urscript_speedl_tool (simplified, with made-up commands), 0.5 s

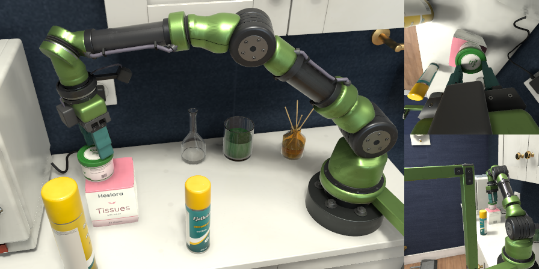R -207 490 645, 11 99 8, -63 0 78, 47. Camera 1516, 0 59 81, 100 0 0

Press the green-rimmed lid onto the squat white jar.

speedl(in_tool([-0.001, -0.011, -0.035, 0.00, 0.00, 0.00]), a=5)
rq_move(128)
